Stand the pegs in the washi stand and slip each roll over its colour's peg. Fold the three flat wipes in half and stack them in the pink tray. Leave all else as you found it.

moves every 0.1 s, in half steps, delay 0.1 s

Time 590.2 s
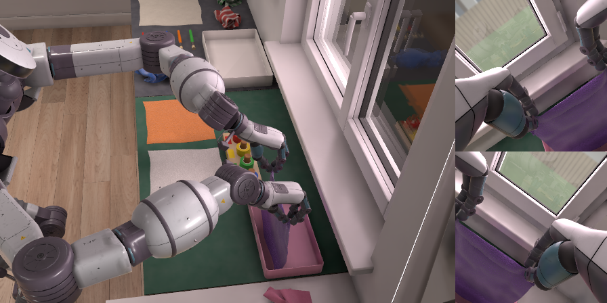C544 R547771468521598506594478526000t522551652i529570654m506569653e418728393 L539770514522597502403522494000t522450652i530430654m506433654e448741614

R522528503502500494500 L522528505499500496500e500514500
R522530503502500494500 L522528503499500496500e501516498
R522528503501500496500 L522528503500500494500
R522528503501500496500 L522528503
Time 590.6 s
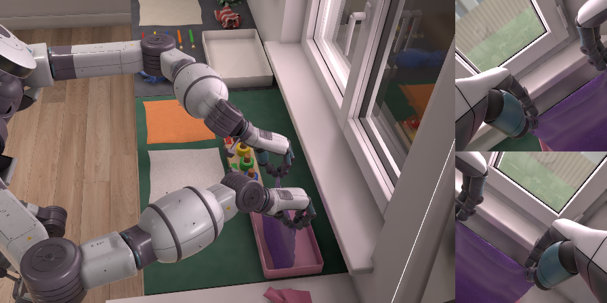C544 R552777469524597507593475526000t522551652i529570654m506569653e420731395 L544776515525597502403525495000t522450652i530430654m506433654e448744614

R522528503502500494500 L524530505501500496500
R520528504502500494500 L522530505502500494500
R520530502502500494500 L522530505500500494500
R522528503502500494500 L522528503500500494500
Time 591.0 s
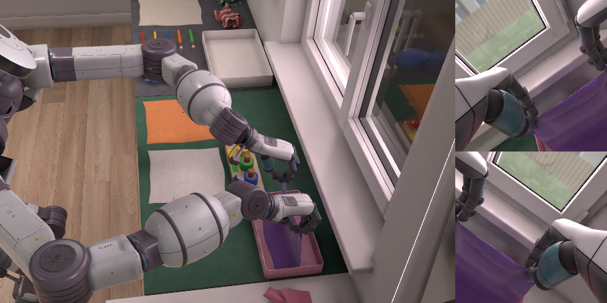C544 R557783469527596508593472526000t522551652i529570654m506569653e422734396 L549782515528596502404528495000t522450652i530430654m506433654e448748613

R522528505 L522528505
R520530504499500496500 L520528502499500496500e499512498
R520530502500500494500 L522528505500500494500e498512499
R520530502502500494500 L522528505500500494500e499516498
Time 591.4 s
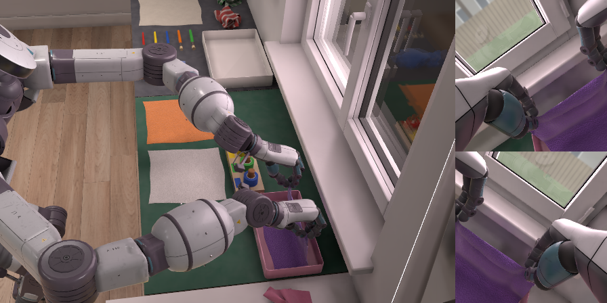C544 R562789470530595509592469526000t522551652i529570654m506569653e425738399 L554788516531595502405532495000t522450652i530430654m506433654e448751612

R520530502502500494500 L520530504500500494500e502514494
R520528502502500494500 L520530502e500516494
R513530504 L516530503501500496500e500518494
R506526500500502500500 L510528501e499516496
